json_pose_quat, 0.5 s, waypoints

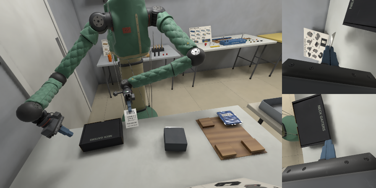R 736 -525 181, 5 46 -88, 99 -12 0, 0. L 658 -184 169, 93 -12 -34, -34 5 -94, 0. Base. Camera 1259 -243 709, -79 19 -58, 28 96 -8
{"right": {"position": [0.736, -0.525, 0.181], "rotation": [0.160, -0.726, -0.645, -0.180], "gripper": 0.000}, "left": {"position": [0.658, -0.184, 0.169], "rotation": [0.381, -0.538, 0.617, -0.429], "gripper": 0.000}, "base": [0.000, 0.000, 0.000]}

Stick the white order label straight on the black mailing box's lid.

{"right": {"position": [0.735, -0.525, 0.181], "rotation": [0.160, -0.726, -0.644, -0.180]}, "left": {"position": [0.633, -0.389, 0.166], "rotation": [0.384, -0.544, 0.611, -0.429]}}
